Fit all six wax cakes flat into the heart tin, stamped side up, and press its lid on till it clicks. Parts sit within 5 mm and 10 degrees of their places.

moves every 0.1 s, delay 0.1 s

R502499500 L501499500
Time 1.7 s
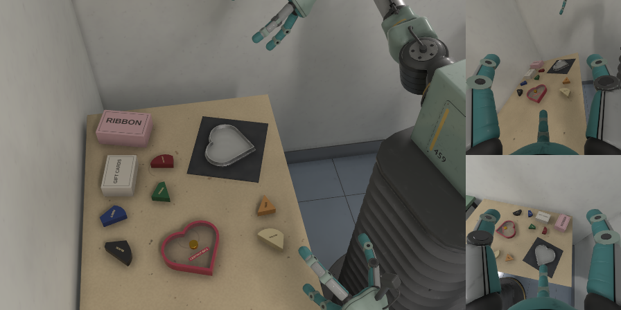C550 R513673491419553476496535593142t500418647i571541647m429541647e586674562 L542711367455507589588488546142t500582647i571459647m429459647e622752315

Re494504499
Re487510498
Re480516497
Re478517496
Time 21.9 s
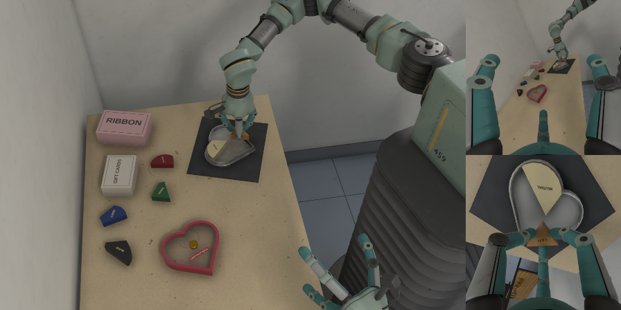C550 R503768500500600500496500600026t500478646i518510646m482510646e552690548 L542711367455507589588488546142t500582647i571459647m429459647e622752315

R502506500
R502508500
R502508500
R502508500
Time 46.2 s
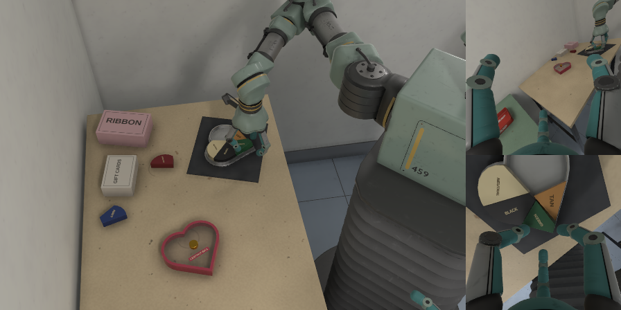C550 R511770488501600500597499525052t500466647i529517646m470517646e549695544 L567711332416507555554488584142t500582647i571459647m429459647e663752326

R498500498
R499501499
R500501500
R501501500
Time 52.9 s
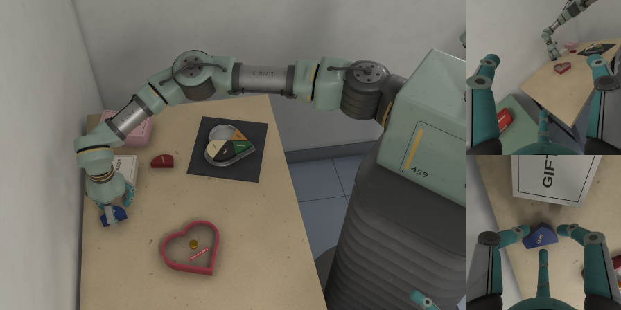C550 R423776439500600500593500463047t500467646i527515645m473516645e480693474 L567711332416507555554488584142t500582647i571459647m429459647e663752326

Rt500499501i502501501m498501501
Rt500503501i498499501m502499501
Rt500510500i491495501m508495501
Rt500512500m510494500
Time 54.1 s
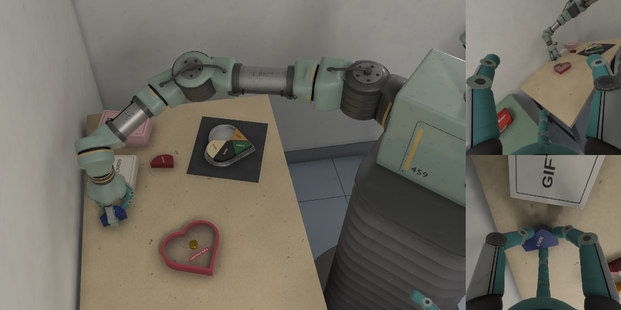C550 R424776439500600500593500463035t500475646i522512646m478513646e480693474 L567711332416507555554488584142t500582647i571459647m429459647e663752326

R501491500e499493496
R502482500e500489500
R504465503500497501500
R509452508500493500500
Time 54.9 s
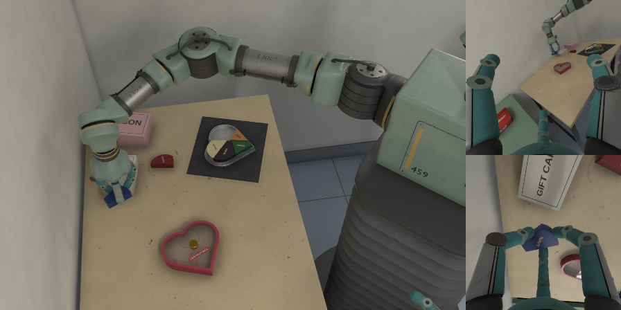C550 R432758447499600500600501490035t500475646i522512646m478513646e486686492 L567711332417507555554488584142t500582647i571459647m429459647e663752326

R549495548500452500500
R549498548500451500500
R549498548500451499500e540519554
R549498548500451499500
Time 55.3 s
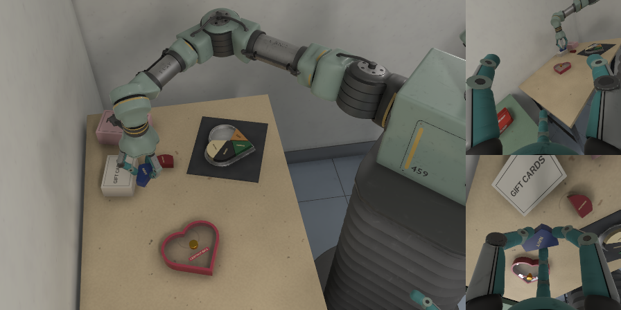C550 R449757465499600500587501550035t500475646i522512646m478513646e498690512 L567711332416507555554488584142t500582647i571459647m429459647e663752326

R549498548500451499500
R549498548500451500500m509493496
R549498549501451500500
R549498548501451500500e553496540
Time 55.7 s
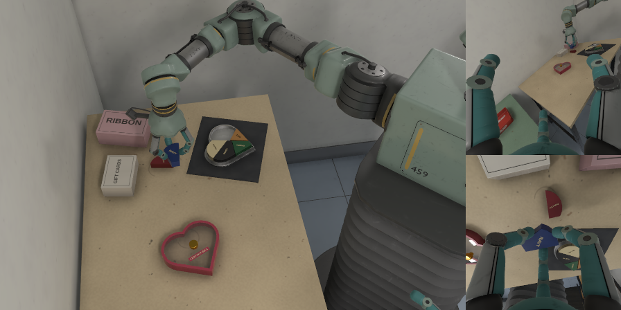C550 R465757480499600500548500587035t500475646i522512646m477513646e514694527 L567711332416507555554488584142t500582647i571459647m429459647e663752326

R548498548500451500500e554493536
R548499548500452499500e556491533
R546501546500453499500
R543505542500457500500
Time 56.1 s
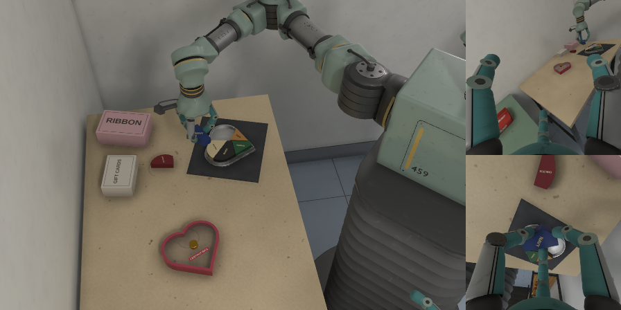C550 R480757495500600500497500600035t500475646i522512646m477513646e532691539 L567711332416507555554488584142t500582647i571459647m429459647e663752326

R534514533500466500500
R524524523500477500500e526501509
R513528513500487499500e510508503
R506525506e502513500
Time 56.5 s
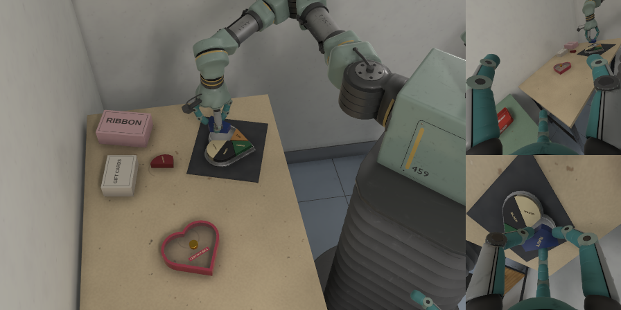C550 R488765503500600499471501596035t500475646i522512646m477513646e543689543 L567711332416507554554488584142t500582647i571459647m429459647e663752326

R502516502e498507499
Re498505499
hold
hold
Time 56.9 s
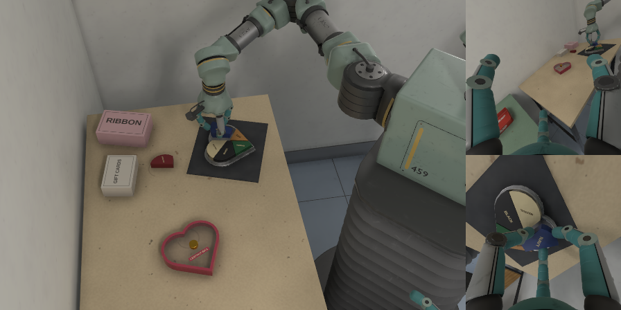C550 R488768503501600500470501595035t500475646i522512646m477513646e543692543 L567711332416507555554488584142t500582647i571459647m429459647e663752326

hold
hold
Ri493495497m510493496
hold
R501499500
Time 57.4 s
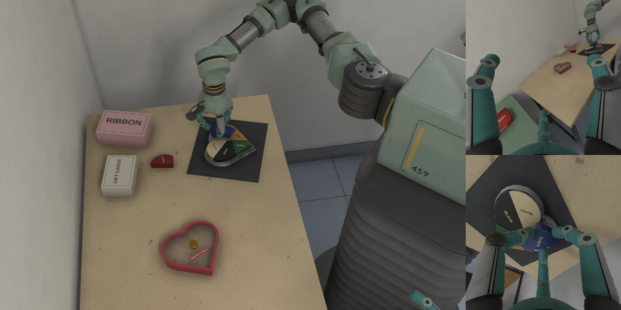C550 R488768503501600500470501595035t500474646i522512646m477513646e543692543 L567711332416507555554488584142t500582647i571459647m429459647e663752326

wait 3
R500501499500501500500
R500503498
R500505498500502500500
R502506498
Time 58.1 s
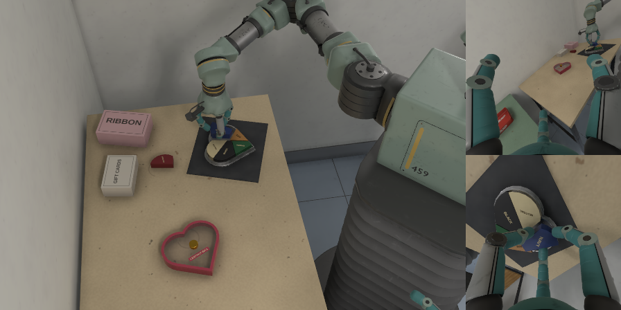C550 R488769502501600500471501596035t500474646i522512646m477513646e542692542 L567711332416507554554488584142t500582647i571459647m429459647e663752326

R502506499
R502505499t500506498i494497498m507495497
Rt500502499i498499499m503498499
Rt500499500i501500500m499500500
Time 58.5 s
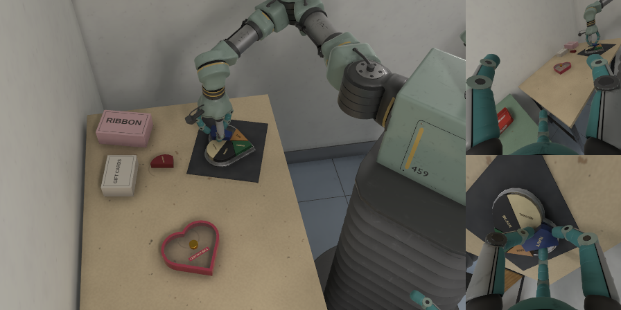C550 R488771502501600499472501596036t500474646i522512646m477513646e542693542 L567711332416507555554488584142t500582647i571459647m429459647e663752326

Rt500498500i502501500m498501500
Rt500497500i503502500m497501500
Rt500496500i504502500m497502500
Ri503502500
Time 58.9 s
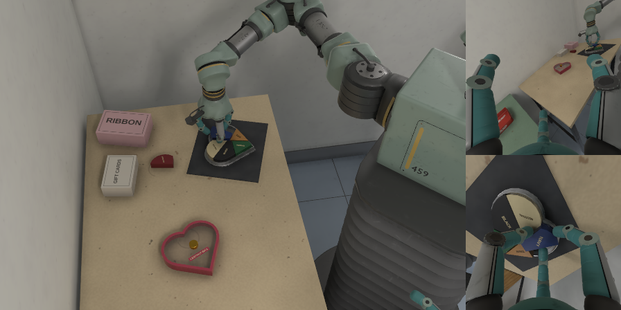C550 R488772502501600499472501596042t500471646i525514646m474514646e542693542 L567711332416507555554488584142t500582647i571459647m429459647e663752326

Rt500497500i503502500m498502500
hold
hold
Rm499500500
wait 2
R501491500t500499500i501501500
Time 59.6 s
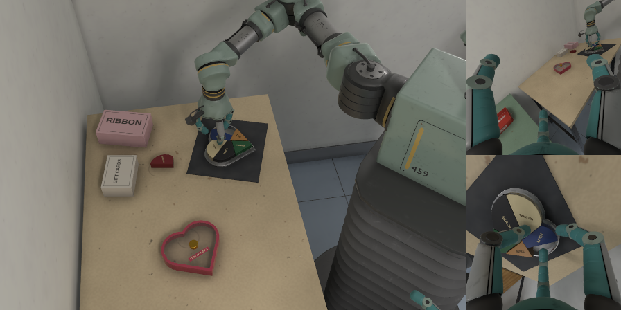C550 R488771502501600500472501596048t500468646i528516646m472516646e542693542 L567711332416507555554488584142t500582647i571459647m429459647e663752326

R499482499
R489469494e491489498
R475462486t500495500i504503500m496503500e476487492
R455468476t500495500m495503500e455492482
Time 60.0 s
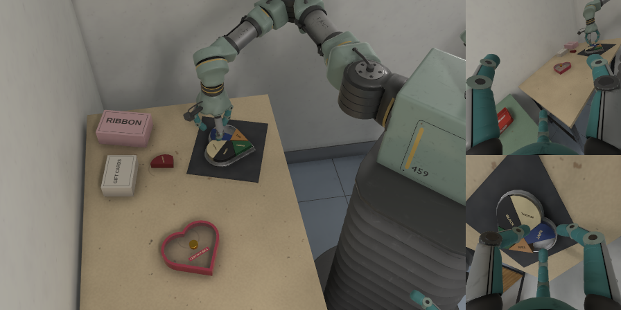C550 R485764501501600499472501596051t500466646i529517646m471516646e540690542 L567711332416507555554488584142t500582647i571459647m429459647e663752326

R438480467500499500500i504503500e439495472
R428493462t500498500e430500462
R426501461500499501500e431503456
R437513466
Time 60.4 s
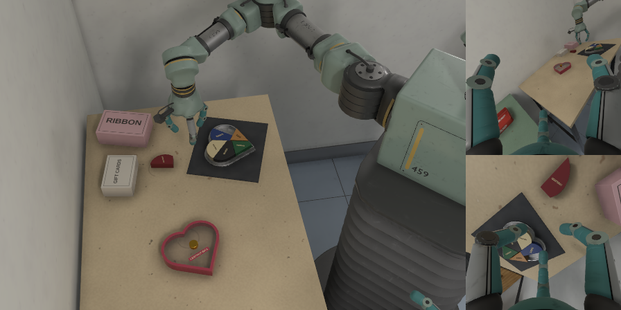C550 R463760490501600499471501596060t500462646i533519646m467519647e519689531 L567711332416507554553488584142t500582647i571459647m429459647e663752326

R452524474
R472530485
R487526493
R496517499
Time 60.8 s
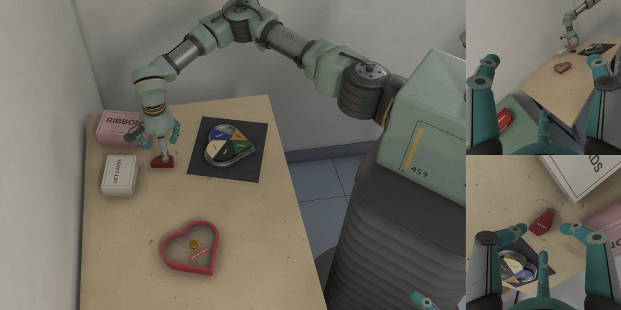C550 R450768483501600500471501596061t500462646i533520646m467519647e506691521 L567711332416507555554488584142t500582647i571459647m429459647e663752326

hold
hold
R502499500
hold
hold
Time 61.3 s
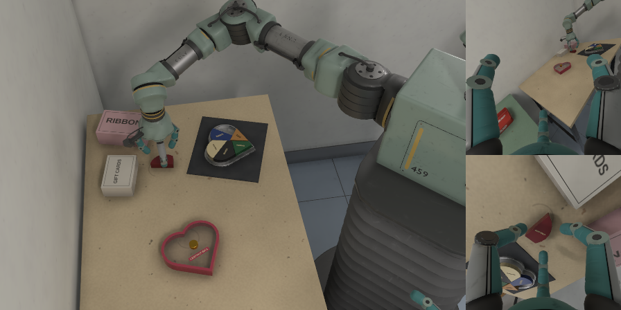C550 R450771483500600499471501596061t500462646i533520646m467519647e506691521 L567711332416507554554488584142t500582647i571459647m429459647e663752326

R501503500t500502500i498499500m503499500
R501508500t500505499i494496499m507496498
R501513500501500500500t500505500i497498500m504498500
R501514500t500501500i500500501m501499500
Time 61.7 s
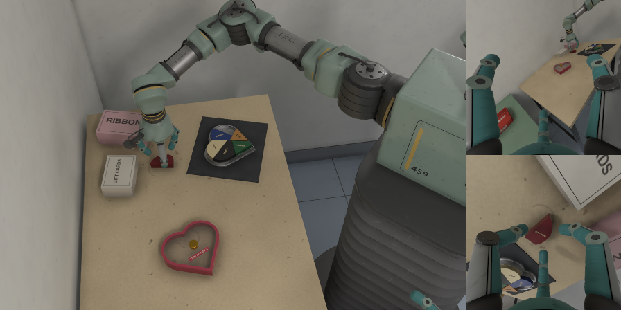C550 R450774483500600500471500596052t500466646i530517646m472517646e505691520 L567711332416507554554488584142t500582647i571459647m429459647e663752326

R502510500t500503500i496498500m504498500
Rt500501501i499499501m500500501
Rt500503499i496498499m503498499
Rt500502500i498499500m502499500
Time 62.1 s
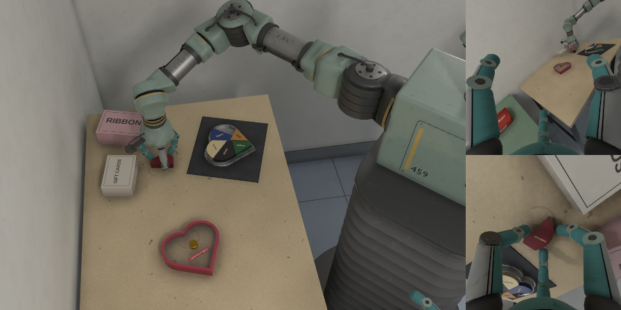C550 R450776483500600500471500596049t500467646i528516646m473516646e505691519 L567711332416507555554488584142t500582647i571459647m429459647e663752326

Rt500510500i491495500m509495500
Rt500510501i491494501m509495501
Rt500501500i499499500m501499500
Rt500502498i496497497m504497497
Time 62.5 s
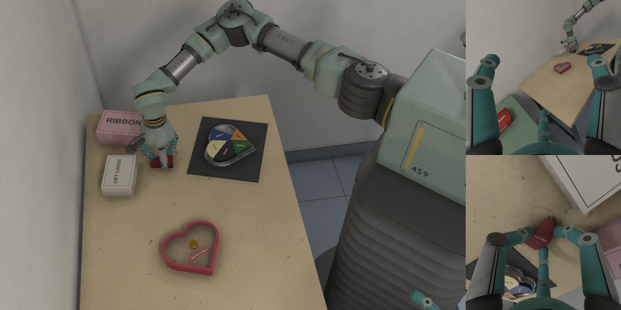C550 R450776483500600500471500596038t500473648i523514648m477514648e505691519 L567711332416507555554488584142t500582647i571459647m429459647e663752326

Rt500506496i491495495m508494495
Rt500508497i490494496m509494496
Rt500509497
Ri493495497m508494497
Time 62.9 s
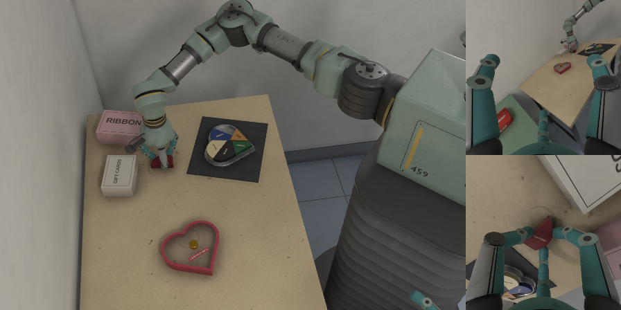C550 R450776483500600500471500596035t500473646i521513645m479513645e505691519 L567711332416507555554488584142t500582647i571459647m429459647e663752326

hold
Rm507493497
hold
hold
R501492500i494494498
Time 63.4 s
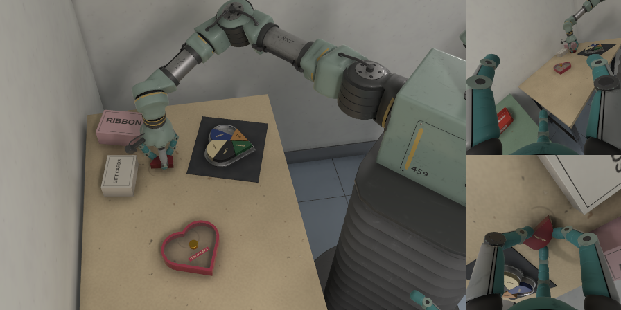C550 R450776483500600500471500596035t500473646i521513645m479513646e505691519 L567711332416507555554488584142t500582647i571459647m429459647e663752326

R502484501
R507471505500502500500
R517463510500505500500e520499519
R534467521500510500500t500509497i494494497m507492497e535501531
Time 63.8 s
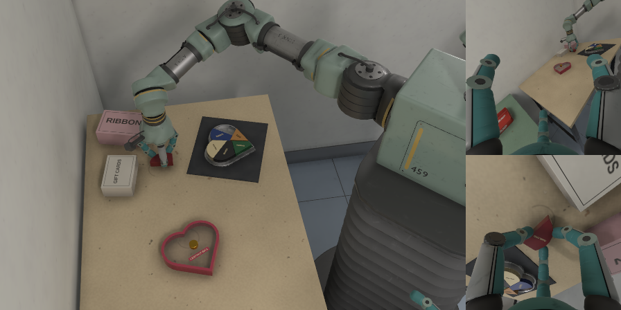C550 R451769484500600500473500596035t500473646i521512646m479513646e507690522 L567711332416507555554488584142t500582647i571459647m429459647e663752326

R550478531500515500500e547503538
R562490540500518500500e559503542
R567496543500520500500e566501541
R568498543500520500500e568501536
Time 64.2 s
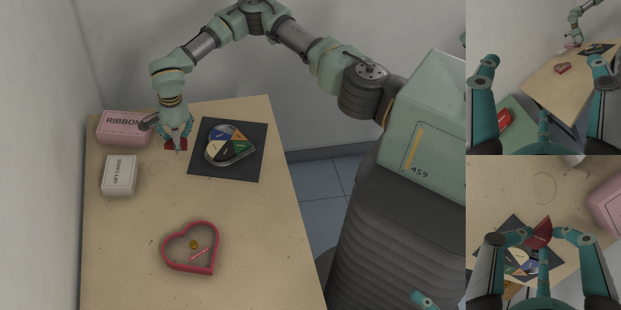C550 R466764493500600500488500599035t500473646i521512646m479512646e525691535 L567711332416507555554488584142t500582647i571459647m429459647e663752326

R567499542500520500500e570499531
R561500538500518500500i495494497m506492496e567500525
R553502533500516500500e559500518
R537507522e540505510
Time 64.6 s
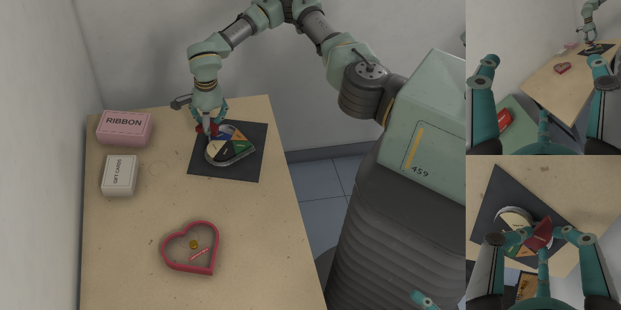C550 R487764506499600500509500600035t500472646i521512646m479512646e548691544 L567711332416507555554488584142t500582647i571459647m429459647e663752326

R521511512500506499500
R508510504
hold
hold
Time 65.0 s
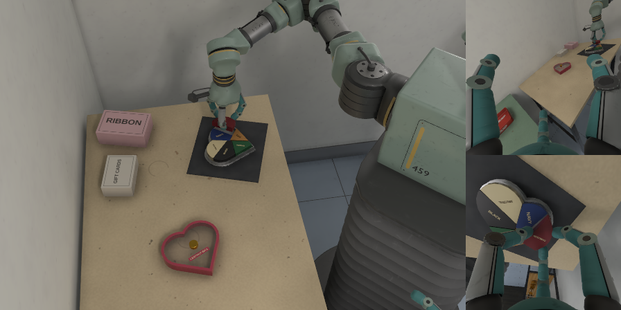C550 R494768510500600500517500599035t500472646i521512646m479512645e553693545 L567711332416507554554488584142t500582647i571459647m429459647e663752326

hold
Ri496495498m505491497
hold
R502499501499501501500
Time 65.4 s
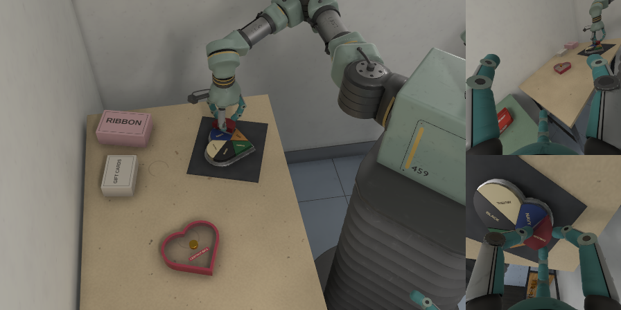C550 R494768510500600500517500599035t500472646i521512646m479511646e553693545 L567711332416507555554488584142t500582647i571459647m429459647e663752326

R502501502497503502500
R503503502
R503506501497503502500
R503507499
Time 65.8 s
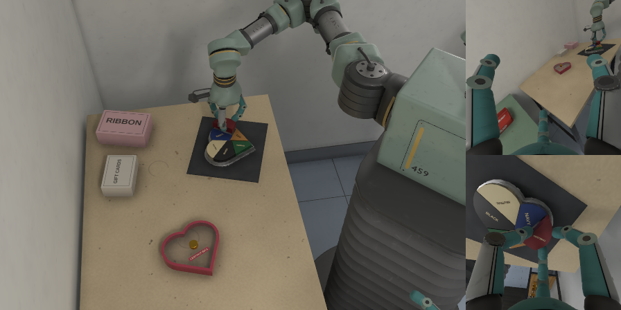C550 R494769511498600498519503598035t500472646i521512646m478511646e555695545 L567711332416507555554488584142t500582647i571459647m429459647e663752326

R503507499
R502504499500500500500t500505498i498497499m503496498
Rt500501500i499500500m501500500
Rt500499500i501501500m499501500
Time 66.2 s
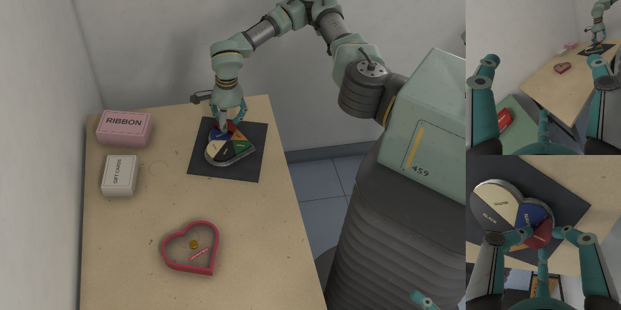C550 R495771510498600497520503598035t500472646i521512646m478512646e556696545 L567711332416507554554488584142t500582647i571459647m429459647e663752326

Rt500498500i503501500m497501500
Rt500496500i504502500m496501500
hold
Rt500498500i504502500m496502500
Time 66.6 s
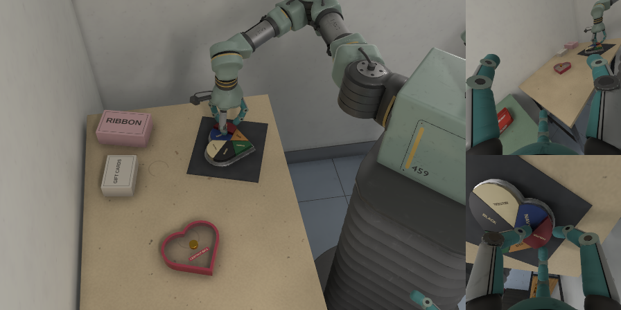C550 R495771510498600497520503598043t500468647i525514646m475513646e556696545 L567711332416507555554488584142t500582647i571459647m429459647e663752326

Ri503502501m497503501
Ri503502501
hold
Rm499501500
hold
